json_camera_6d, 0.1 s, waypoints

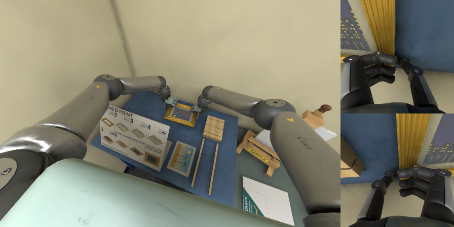R 222 -16 881, 11 26 96, -94 -29 19, 0, tips 0 -1 146, 23 11 108, 0 11 109, -23 11 108. L -2 -82 930, 16 27 95, -94 -26 23, 0, tips 0 0 145, 23 -11 108, 0 -11 108, -23 -11 108. Base. Head 15 52. Camera 711, 0 -61 -79
{"right": {"position": [0.222, -0.016, 0.881], "rotation": [-0.328, 0.921, -0.208, -0.938, -0.292, 0.187], "gripper": 0.000, "thumb": [0.000, -0.001, 0.146], "index": [0.023, 0.011, 0.108], "middle": [0.000, 0.011, 0.109], "ring": [-0.023, 0.011, 0.108]}, "left": {"position": [-0.002, -0.082, 0.930], "rotation": [-0.313, 0.927, -0.206, -0.936, -0.264, 0.233], "gripper": 0.000, "thumb": [0.000, 0.000, 0.145], "index": [0.023, -0.011, 0.108], "middle": [0.000, -0.011, 0.108], "ring": [-0.023, -0.011, 0.108]}, "base": [0.000, 0.000, 0.000], "head": [0.257, 0.910]}

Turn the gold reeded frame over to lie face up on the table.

{"right": {"position": [0.227, -0.009, 0.881], "rotation": [-0.324, 0.922, -0.210, -0.941, -0.291, 0.173], "gripper": 0.000, "thumb": [0.000, 0.014, 0.138], "index": [0.023, 0.011, 0.109], "middle": [0.000, 0.011, 0.109], "ring": [-0.023, 0.011, 0.109]}, "left": {"position": [-0.005, -0.080, 0.933], "rotation": [-0.317, 0.927, -0.202, -0.932, -0.265, 0.248], "gripper": 0.000, "thumb": [0.000, -0.014, 0.136], "index": [0.023, -0.011, 0.108], "middle": [0.000, -0.012, 0.108], "ring": [-0.023, -0.011, 0.109]}, "base": [0.000, 0.000, 0.000], "head": [0.255, 0.909]}
